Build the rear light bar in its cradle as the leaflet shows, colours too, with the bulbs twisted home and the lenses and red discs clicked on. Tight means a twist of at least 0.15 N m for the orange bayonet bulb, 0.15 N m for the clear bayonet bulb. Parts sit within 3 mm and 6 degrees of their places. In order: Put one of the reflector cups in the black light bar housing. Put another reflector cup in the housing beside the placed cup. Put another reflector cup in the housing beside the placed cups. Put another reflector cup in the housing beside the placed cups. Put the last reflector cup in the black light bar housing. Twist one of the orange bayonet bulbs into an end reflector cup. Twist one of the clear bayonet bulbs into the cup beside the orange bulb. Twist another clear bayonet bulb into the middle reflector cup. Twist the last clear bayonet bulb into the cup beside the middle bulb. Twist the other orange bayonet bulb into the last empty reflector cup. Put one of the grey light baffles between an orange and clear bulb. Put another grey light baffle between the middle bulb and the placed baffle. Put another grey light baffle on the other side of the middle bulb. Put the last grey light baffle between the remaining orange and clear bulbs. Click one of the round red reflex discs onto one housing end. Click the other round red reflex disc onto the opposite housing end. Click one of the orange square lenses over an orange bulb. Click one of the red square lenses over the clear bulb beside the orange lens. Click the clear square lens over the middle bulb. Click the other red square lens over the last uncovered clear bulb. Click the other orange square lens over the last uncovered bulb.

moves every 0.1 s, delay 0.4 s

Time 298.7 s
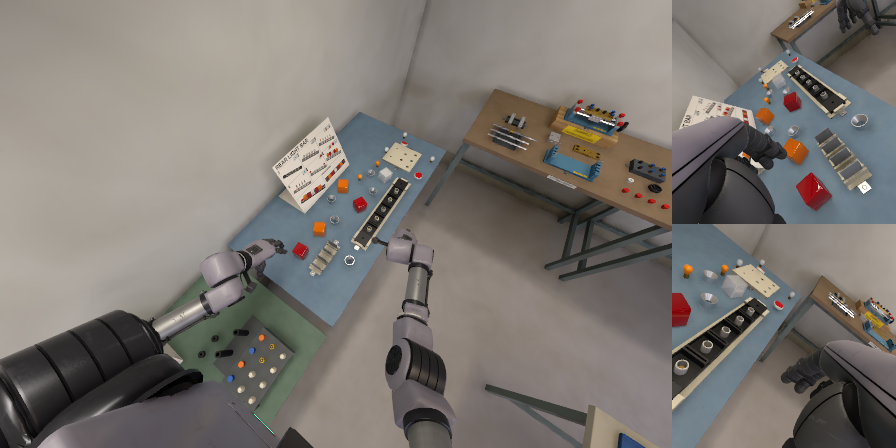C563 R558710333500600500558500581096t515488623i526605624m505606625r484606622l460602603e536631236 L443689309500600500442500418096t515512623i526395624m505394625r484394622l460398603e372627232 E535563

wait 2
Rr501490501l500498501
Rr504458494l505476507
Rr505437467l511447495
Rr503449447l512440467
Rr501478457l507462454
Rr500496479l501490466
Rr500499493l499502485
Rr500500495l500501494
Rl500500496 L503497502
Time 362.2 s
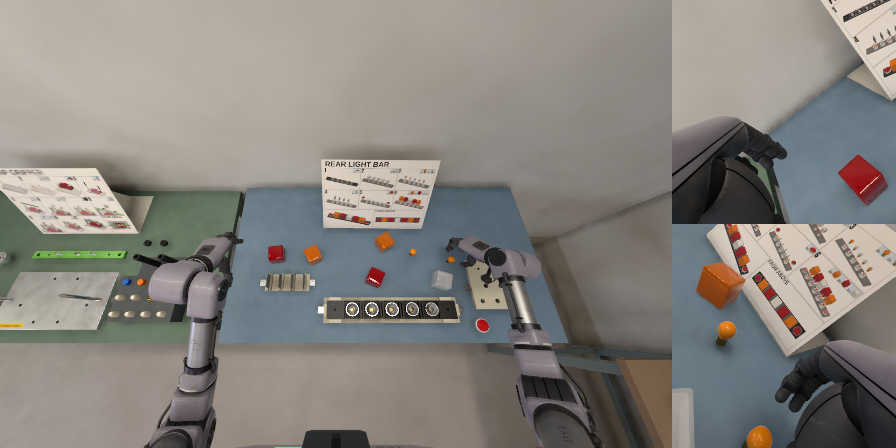C566 R612703306500600499450501587051t515513624i523580625m505580625r489540566l473538559e604635212 L421663293500600500500500400096t515512623i526395624m505394625r484394622l460398603e422648195 E500566

R498512500t500507500i500495500m500493500
R498516499501499500500t500505500
R499517500t500504500i500495500m500495500
R500515500t500504500i500495500m500496500
R500511500i500495500
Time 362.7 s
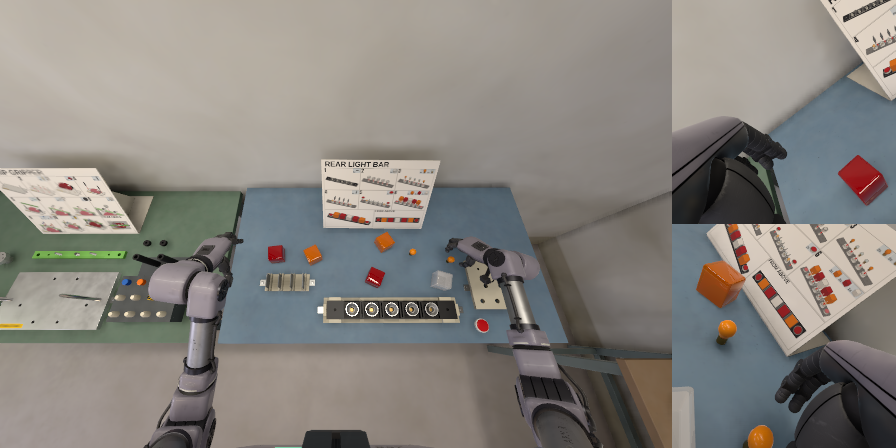C566 R612704306500600500450500587048t515515624i523578625m505578625r489540566l473538559e604635212 L421663293500600500500500400096t515512623i526395624m505394625r484394622l460398603e422648195 E500566

R500506500t500499500i500499500m500499500
Rt501506499i500497499m500497499r500500499
Rt500501500i500499500m500499500r500499500
Rt500503500i500498500m500499500
Rt500499501i500500501r500500501
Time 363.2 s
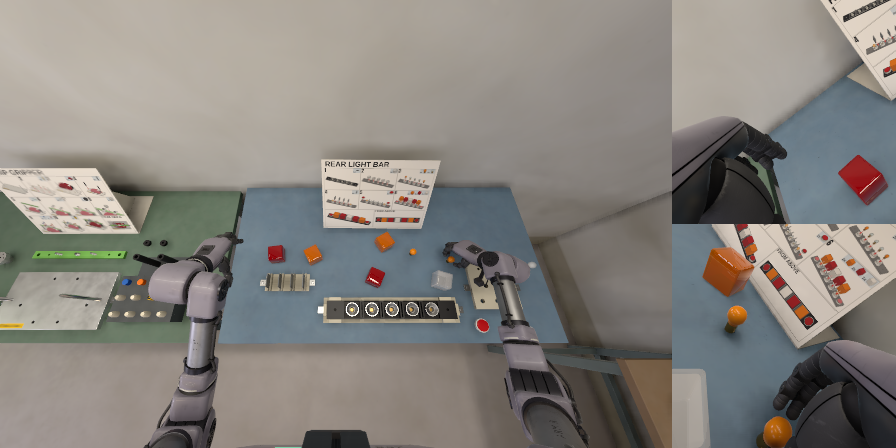C566 R611712306500600500450500586034t515522624i523570625m505571625r489540566l473538559e600637214 L421663293500600500500500400096t515512623i526395624m505394625r484394622l460398603e422648195 E500566

Rt500503500i500497500m500496500
Rt500505500i500495500
Rt500506500i499494500m500496501
Rt500505500i500495500m500496500
Rt500504500i499494500m500495500
Rt500499500i500499500m500497500
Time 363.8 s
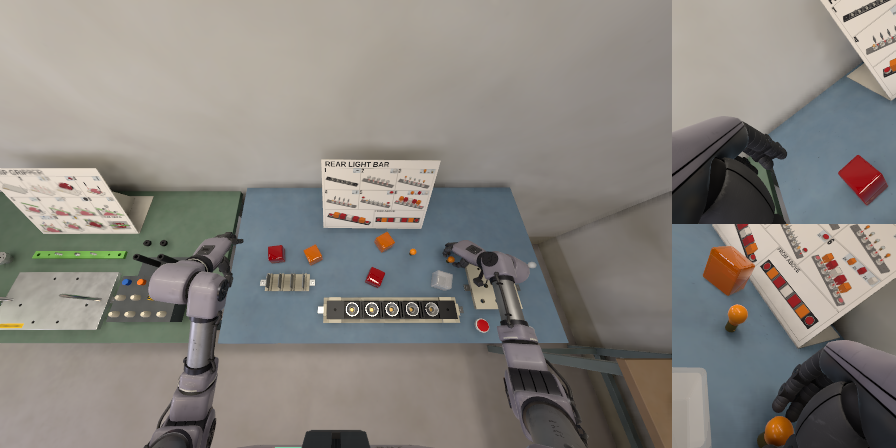C566 R611712306500600500450500586027t515525624i522568625m505567625r489540566l473538559e600637214 L421663293500600500500500400096t515512623i526395624m505394625r484394622l460398603e422648195 E500566

Rt501513496i500494498m500495498r500500498l500500499
Rt503526491i499489496m500490496r500500497l500500498
R500501500t504534486i499484494m500486493r500500497l500500497
R500499500t504532487r500500497
R500492500i499483494m500484493r500500497l500500498
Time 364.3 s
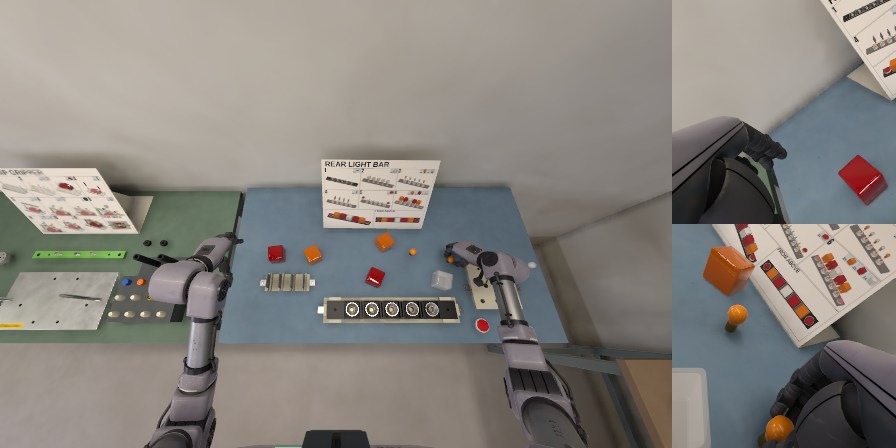C566 R611712306500600500450500586020t515527625i522562626m505563626r489540566l473538559e600637214 L421663293500600500500500400096t515512623i526395624m505394625r484394622l460398603e422648195 E500566

R500482500r500500497l500500498
R500469499r500500497l500500498
R498460494
R489466480500497501500r500501497l500501498
R480479466500494501500
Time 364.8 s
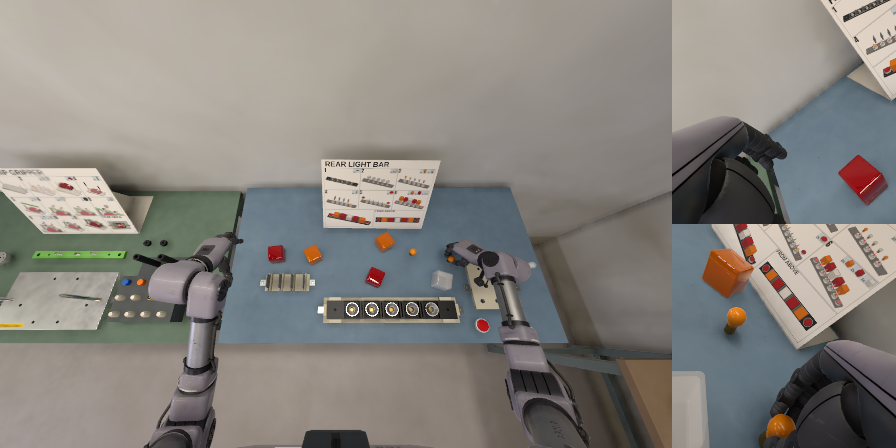C566 R611709306500600500450500586016t515531624i522562625m505563625r489540561l473538556e601637214 L421663293500600500500500400096t515512623i526395624m505394625r484394622l460398603e422648195 E500566

R475492457499493501500
R473498454499493501500r500501499l500501498
R473500454500492501500
R473501453500492501500
R474501455500493500500r500501499l500501499
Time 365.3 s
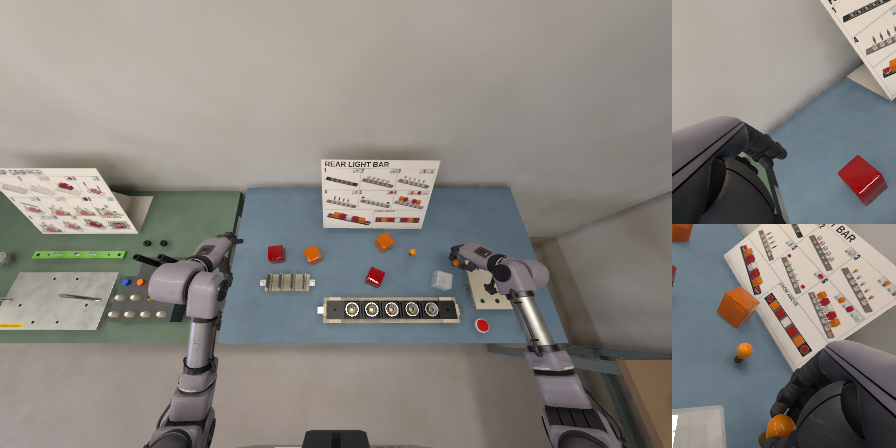C566 R606694296500600501445500584016t515531624i522561626m505562625r488541557l473538553e610631201 L421663293500600500500500400096t515512623i526395624m505394625r484394622l460398603e421648195 E500566

R474502456499493500500
R477508460499493501500
R482516467500494501500
R488520481
R494519493
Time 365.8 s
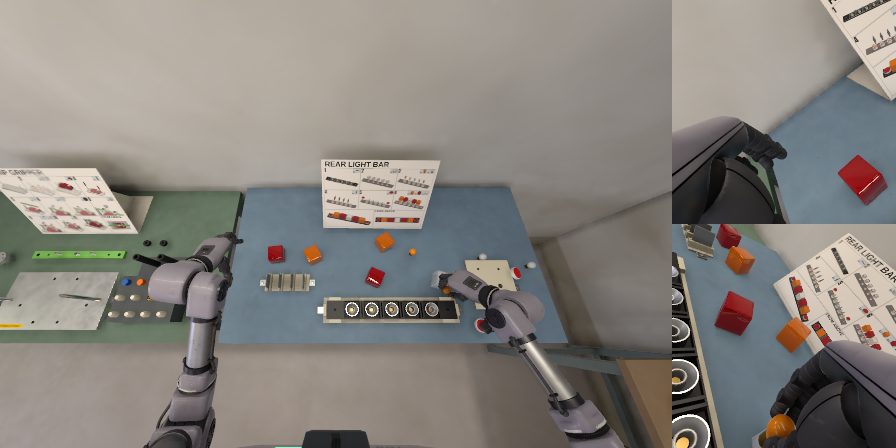C566 R591694272501600501435500576016t515531624i522561626m505562625r488542556l472540551e617621180 L421663293500600500500500400096t515512623i526395624m505394625r484394622l460398603e421648195 E500566

R499511499
R501504500
hold
hold
R500502499499499500500
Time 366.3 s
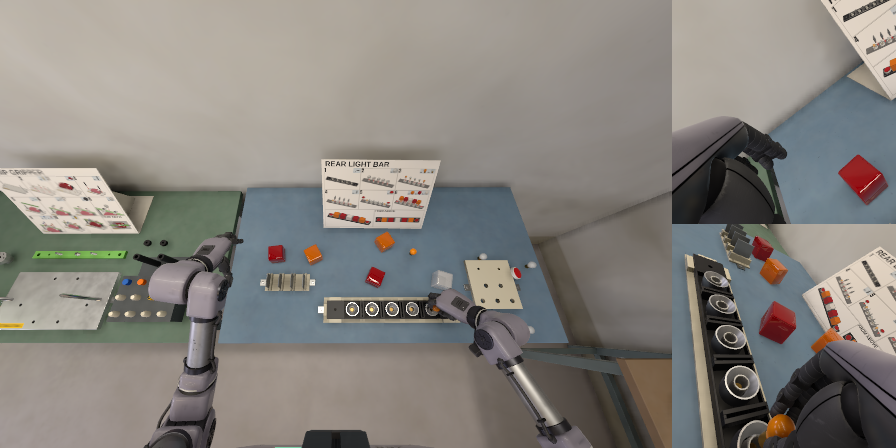C566 R584702261500600501430499571016t515531624i522561626m505562625r488543556l472540550e610622170 L421663293500600500500500400096t515512623i526395624m505394625r484394622l460398603e422648195 E500566

R500505498
R500507498
R500508499
R501508500
R501508500
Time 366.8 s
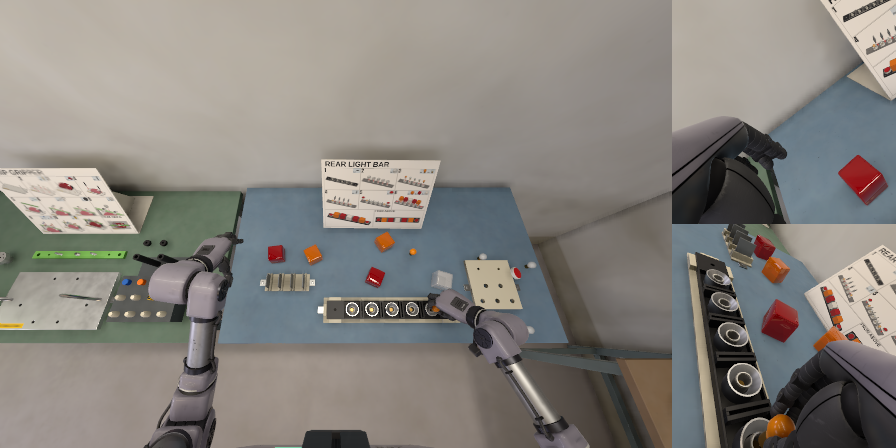C566 R585703260500600500429500570016t515531624i522561626m505562625r488543556l472540550e609623170 L421663293500600500500500400096t515512623i526395624m505394625r484394622l460398603e422648195 E500566

hold
hold
hold
hold
R500501500500502499500
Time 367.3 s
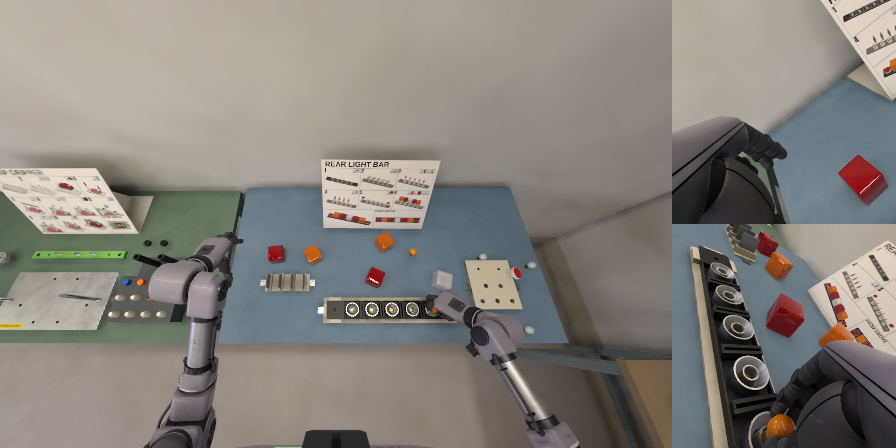C566 R585707260499600500429500570016t515531624i522561626m505563625r488543556l472540550e606626171 L421663293500600500500500400096t515512623i526395624m505394625r484394622l460398603e422648195 E500566

R500501500500512499500
R500502499500525500500
R500502499500538500500
R500502499499547499500
R500502499499551499500
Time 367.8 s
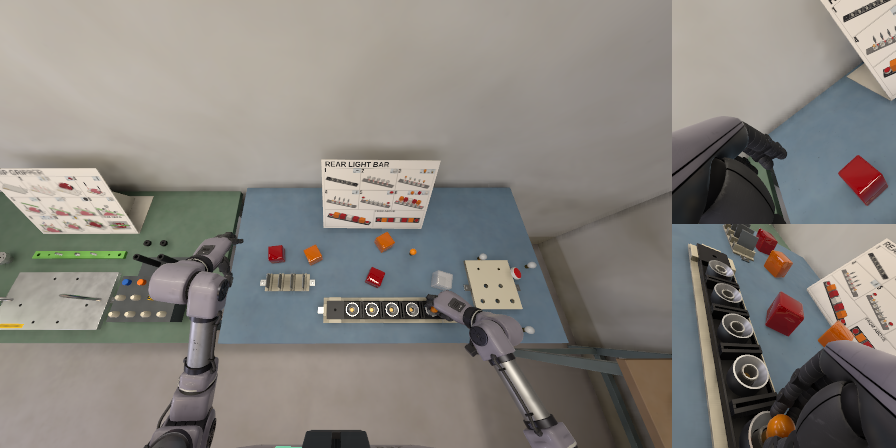C566 R585708260500600500431500573016t515530624i522561625m505562625r488543556l472540550e605627170 L421663293500600500500500400096t515512623i526395624m505394625r484394622l460398603e422648195 E500566

R500503498500552499500
R500503498500551499500
R500503498499552499500
R500503498499546499500
R500503498499539499500
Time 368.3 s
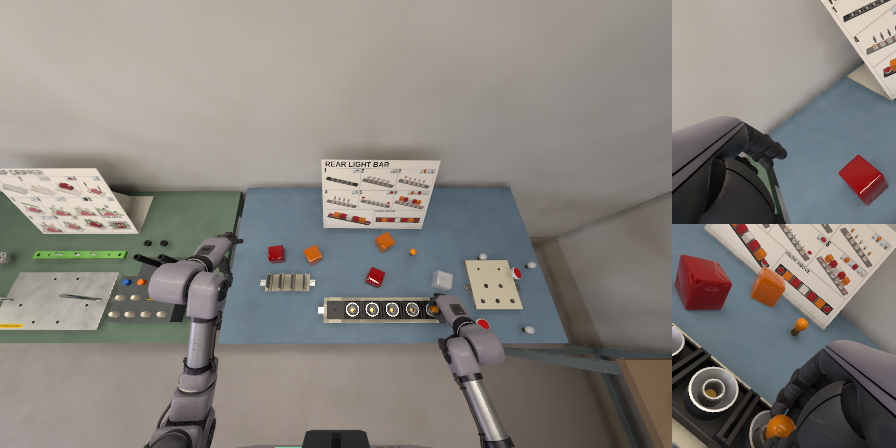C566 R585708260499600499500501600016t515530624i522561625m505562625r488543556l472540550e585633160 L421663293500600500500500400096t515512623i526395624m505394625r484394622l460398603e422648195 E500566

R500503497499530499500t506532486m500485493
R500503497499523499500
R500503497498518500500
R500503496498514500500
R500503496499511500500t509532486
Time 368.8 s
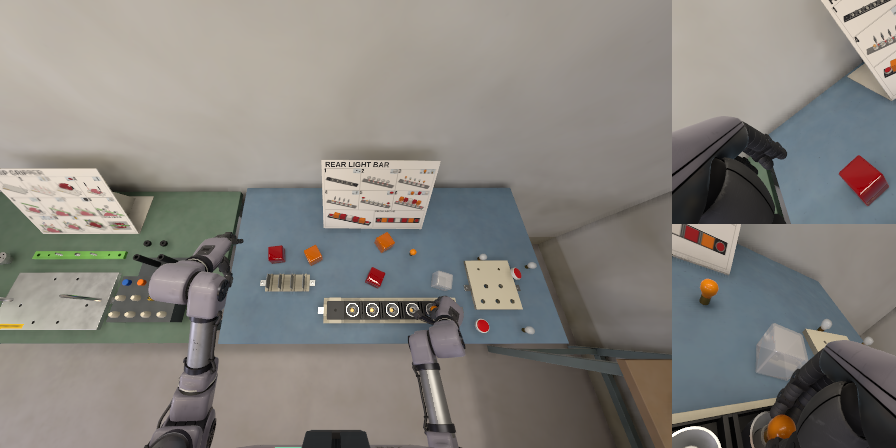C566 R585708261499600501572500569016t512531624i522560625m505562625r488543556l472540550e557642163 L421663293500600500500500400096t515512623i526395624m505394625r484394622l460398603e422648195 E500566

R500504496499508500500
R500504496498505500500
Rt511532486
hold
Rt512532486
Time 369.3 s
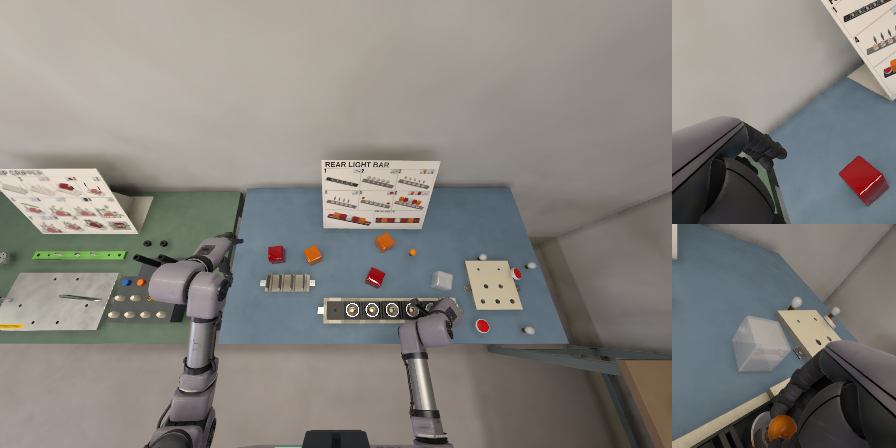C566 R585708261500600501588499548016t511531624i522560625m505563625r488543556l472540550e550644168 L421663293500600500500500400096t515512623i526395624m505394625r484394622l460398603e422648195 E500566

R500500498500500500500t512529489i499486495m500485494
R500501497t505514496i499494498m500493497
R500502496499502501500t499500500i500500499m500499500
Ri500501500m500501500
R500502496t500499500
Ri500499500m500500499
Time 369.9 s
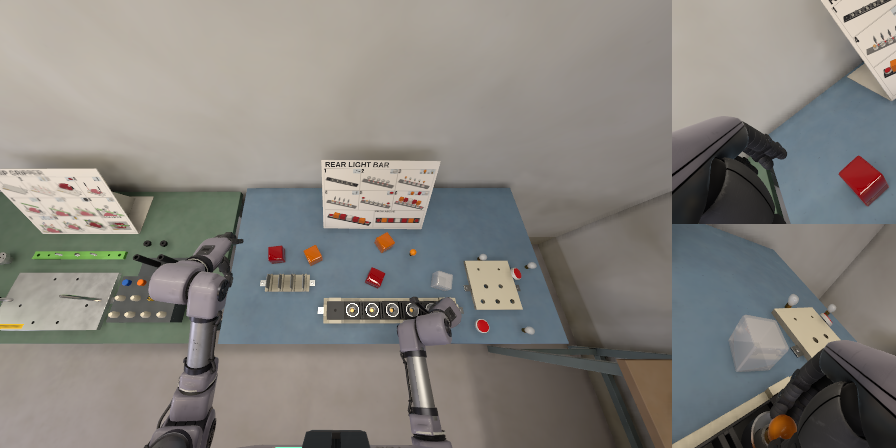C566 R585708261501600500589499546016t511531624i522560625m505563625r488543556l472540550e550645169 L421663293500600500500500400096t515512623i526395624m505394625r484394622l460398603e422648195 E500566

R499500497t501498500i500500499m500501500
R499494497t501495500i500505500m500505500r500499502l500499501
R500487498t503492500i501509499m500509499r500499505l500499504
R503475501t503491500i501511499m500511499r500497506l501498507
R506465506500498500500t503494500m500506500r500498506l500498506
